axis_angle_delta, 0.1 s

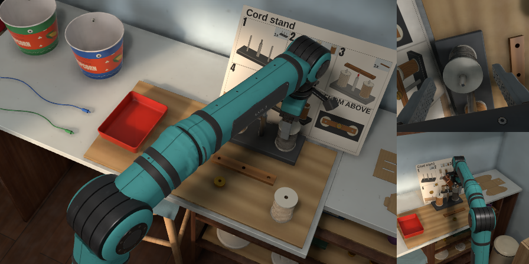R 798 5 125, 0 0 -100, -94 -35 0, 80. Camera 73 -390 1123, 42 43 -80, 72 -70 1

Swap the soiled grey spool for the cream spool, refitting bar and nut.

position: 0.0 0.0 -1.8; rotation: -0.20 -0.92 -0.33 0.1
